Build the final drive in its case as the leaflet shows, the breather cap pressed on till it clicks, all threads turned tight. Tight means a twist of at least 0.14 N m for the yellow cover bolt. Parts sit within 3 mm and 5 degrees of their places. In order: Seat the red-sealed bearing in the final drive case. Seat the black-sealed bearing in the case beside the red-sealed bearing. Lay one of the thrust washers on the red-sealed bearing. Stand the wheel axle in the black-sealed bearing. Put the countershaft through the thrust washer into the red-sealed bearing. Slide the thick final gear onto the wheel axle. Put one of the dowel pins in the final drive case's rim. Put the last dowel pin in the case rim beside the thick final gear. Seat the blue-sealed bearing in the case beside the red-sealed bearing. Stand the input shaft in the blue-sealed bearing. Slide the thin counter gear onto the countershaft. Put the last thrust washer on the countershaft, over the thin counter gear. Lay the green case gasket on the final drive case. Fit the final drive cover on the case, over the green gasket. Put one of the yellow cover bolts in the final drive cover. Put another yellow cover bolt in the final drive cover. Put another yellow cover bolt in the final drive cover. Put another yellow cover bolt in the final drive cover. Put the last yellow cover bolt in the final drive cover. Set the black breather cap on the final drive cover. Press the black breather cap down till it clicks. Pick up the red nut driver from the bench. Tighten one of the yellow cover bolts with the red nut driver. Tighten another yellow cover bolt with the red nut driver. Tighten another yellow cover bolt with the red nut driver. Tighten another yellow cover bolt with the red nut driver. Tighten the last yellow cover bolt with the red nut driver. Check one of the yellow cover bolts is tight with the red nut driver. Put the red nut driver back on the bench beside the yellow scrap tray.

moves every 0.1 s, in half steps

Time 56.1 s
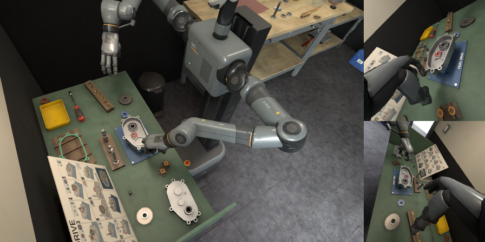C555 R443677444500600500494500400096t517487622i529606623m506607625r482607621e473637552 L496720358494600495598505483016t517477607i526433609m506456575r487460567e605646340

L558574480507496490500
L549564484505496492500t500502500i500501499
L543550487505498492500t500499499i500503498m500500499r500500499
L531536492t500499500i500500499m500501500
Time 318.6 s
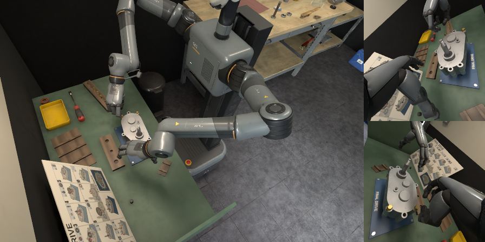C555 R451708399501600491484491402010t517528607i526565609m506544575r487540567e455627511 L480710347500600501595500468096t517522617i530385618m506384619r481384616e584627341

R473516534502504500500
R465524543504506498500
R454530555504508498500
R447534566504510500500e509504543
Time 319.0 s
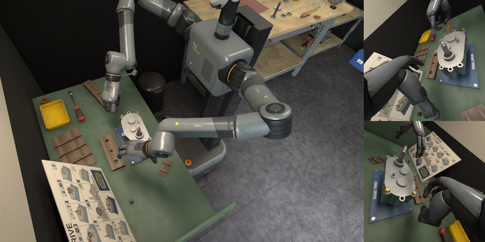C555 R443713409501600493479494402010t517528607i526565609m506544575r487540567e456629517 L480710347500600501595500468096t517522617i530385618m506384619r481384616e584627341

R442536574504510500500e511504541
R438538576504508500500e511502539
R438540576504508500500e510506533
R438540576504510500500
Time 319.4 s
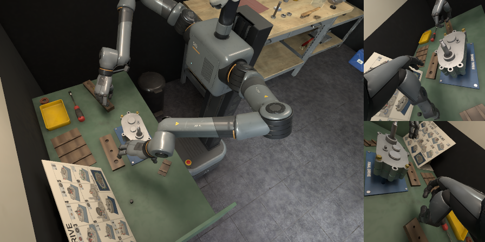C555 R430722425500600496473496404010t517528607i526565609m506544575r487540567e458630526 L480709347500600501595500468096t517522617i530385618m506384619r481384616e584627341

R440538574504510500500e508516531
R445534568504510500500
R453530559504508500500
R460524549504506500500e505516518
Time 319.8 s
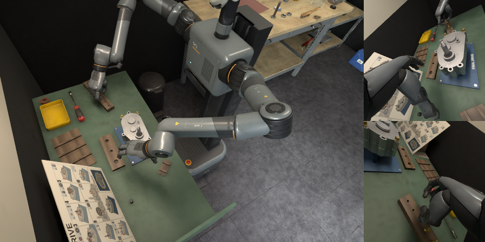C555 R418729440500600498466499406010t517528607i526565609m506544575r487540567e459633531 L480709347500600501595500468096t517522617i530385618m506384619r481384616e584627341

R471516534504504502500
R482512525
R491504511500502500500
R498500504
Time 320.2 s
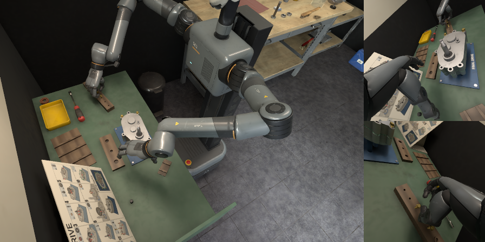C555 R413732446500600500464500407010t517528607i526565609m506544575r487540567e460635533 L480709347500600501595500468096t517522617i530385618m506384619r481384616e584627341

hold
hold
R500512500
R500524500
